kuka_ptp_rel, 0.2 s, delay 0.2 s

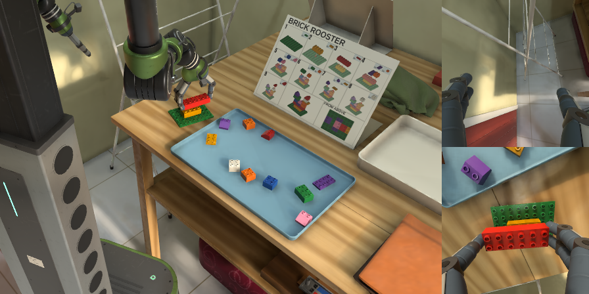R joints -17 -2 82 -40 -61 -109, 479 -165 62, 2 -1 -100, -76 64 -3, 89, tips 0 -53 145, 12 54 147, -12 53 146. L joints 18 -12 110 29 -92 27, 488 281 193, 66 10 -74, -42 -78 -47, 126, tips 0 75 145, 12 -74 147, -12 -74 147. Torso joints 816. Base. Camera -657 -661 951, 71 25 -66, 36 -93 4

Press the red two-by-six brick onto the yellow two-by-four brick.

R: GRIP(74.4)
